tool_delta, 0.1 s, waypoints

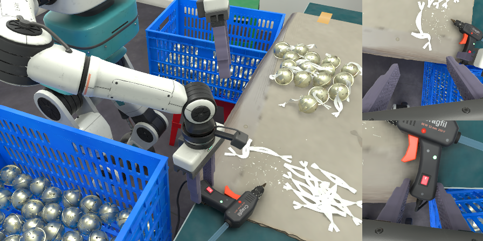R 47 636 427, 7 100 -5, -57 0 -82, 45. L 104 434 641, 17 94 -29, -15 -27 -95, 86. Camera 655, 0 69 72, 100 0 0

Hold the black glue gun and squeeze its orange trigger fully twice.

R499500500500501500515 L500500500499500500500
